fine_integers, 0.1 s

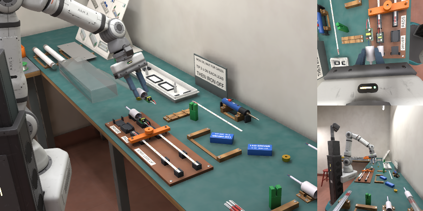R 185 -396 108, -25 -33 -91, -45 87 -19, 26. Base. Camera -1293 -430 761, 90 -1 -43, -5 -100 -8
18481,-39595,10817,6022,-27198,3903,2599,0,0,0

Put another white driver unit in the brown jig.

16227,-34363,10335,5974,-27213,3579,86,-6,0,0
